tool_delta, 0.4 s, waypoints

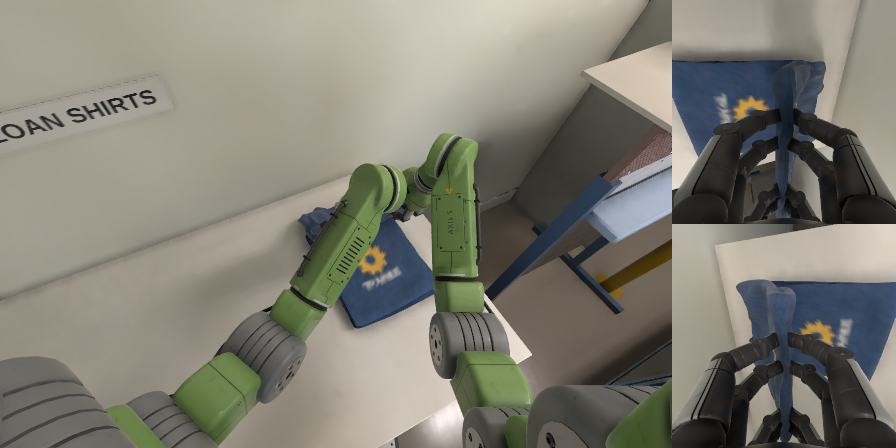R 151 639 492, -20 93 31, 42 37 -83, 1, tips 18 -10 145, 18 8 144, -18 9 144, -18 -8 144. L 35 639 434, -13 93 35, -41 -37 83, 2, tips 19 10 145, 18 -8 144, -18 -9 144, -18 8 144. Base. Head 0 56. Camera 876, 0 83 56, 100 0 0

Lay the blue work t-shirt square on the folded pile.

R500593531491500500499t501521489i500472483m500471482r500529482 L501407531509500500498t500479488i500529483m500529482r500471482 B500500500 E499500
